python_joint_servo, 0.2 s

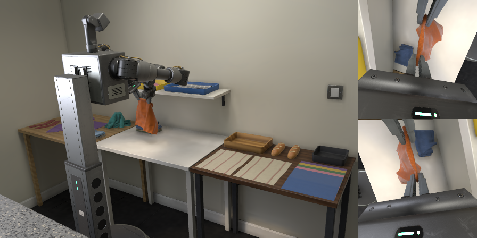R joints 75 12 -82 110 -72 -36 80, 501 44 1123, 37 43 -82, 91 0 41, 9. L joints 99 25 -108 127 -70 -27 96, 492 135 1140, 40 -14 -91, -91 2 -41, 9. Torso joints 940. Base. Camera -1066 -1552 1645, 73 62 -29, 63 -77 -6
right.servo_j([1.303, 0.213, -1.424, 1.916, -1.262, -0.634, 1.396])
right.gripper.move(0.009)
left.servo_j([1.727, 0.438, -1.882, 2.212, -1.215, -0.463, 1.677])
left.gripper.move(0.009)
torso.move(0.940)
base.move(0.000, 0.000, 0.000)

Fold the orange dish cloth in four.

right.servo_j([1.306, 0.286, -1.389, 1.925, -1.191, -0.480, 1.372])
right.gripper.move(0.005)
left.servo_j([1.774, 0.409, -1.845, 2.138, -1.231, -0.240, 1.601])
left.gripper.move(0.005)
torso.move(0.938)
